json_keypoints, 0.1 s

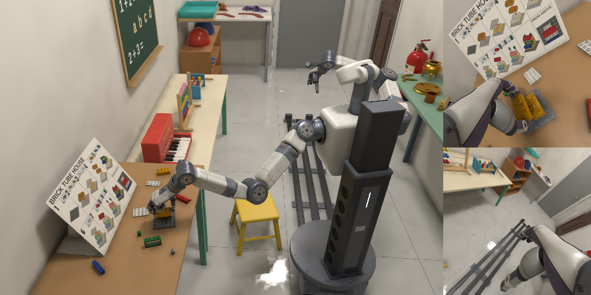R 563 -26 234, 0 0 -100, 100 0 0, 96, tips 15 -12 123, 21 106 124, 4 106 125, -13 107 122, -28 104 102. L -92 858 68, 2 0 -100, -8 -100 0, 58, tips 16 -11 125, 24 -84 126, 6 -83 125, -10 -43 56, -22 -41 51. Base. Camera -1167 780 1076, 82 -13 -56, -17 -99 -2
{"right": {"points": [563.4, -26.0, 354.2, 505.3, -25.9, 234.2, 621.3, -25.8, 234.1], "thumb": [14.9, -12.0, 123.1], "index": [21.1, 105.6, 124.2], "middle": [3.9, 106.3, 125.3], "ring": [-12.5, 106.7, 121.6], "little": [-28.1, 104.4, 102.2]}, "left": {"points": [-95.1, 857.8, 188.1, -95.4, 818.9, 68.2, -89.6, 896.2, 68.1], "thumb": [16.2, -10.9, 124.6], "index": [23.7, -83.5, 125.6], "middle": [6.1, -83.4, 125.2], "ring": [-10.0, -42.8, 55.8], "little": [-21.8, -41.3, 50.7]}, "base": [0.0, 0.0, 0.000]}

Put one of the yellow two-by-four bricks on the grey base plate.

{"right": {"points": [563.6, -25.7, 354.1, 505.6, -25.7, 234.1, 621.6, -25.6, 234.1]}, "left": {"points": [-104.2, 859.1, 166.1, -103.4, 828.3, 46.0, -100.9, 891.2, 46.3], "thumb": [18.0, -43.9, 117.6], "index": [22.8, -65.7, 123.4], "middle": [6.3, -66.9, 121.3], "ring": [-10.1, -43.1, 55.7], "little": [-21.4, -41.3, 50.6]}, "base": [-0.1, 0.0, 0.000]}
